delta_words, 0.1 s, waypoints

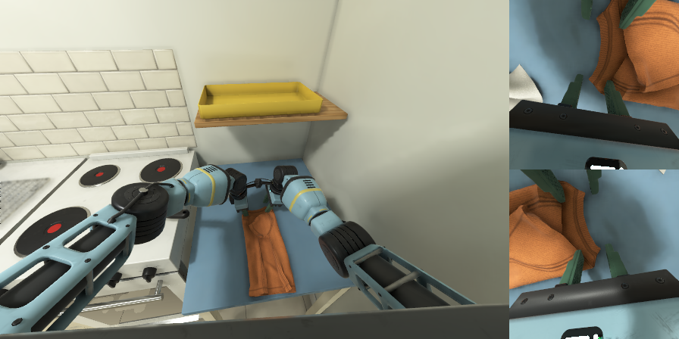R 56 623 486, -29 96 6, -15 -10 98, 38. L -41 625 467, 16 98 12, 13 10 -99, 38. Base. Head -3 40. Camera 1448, 0 64 76, 100 0 0

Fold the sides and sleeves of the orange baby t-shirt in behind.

R down 4 tipaway 0 L down 4 tipaway 0 B500500500
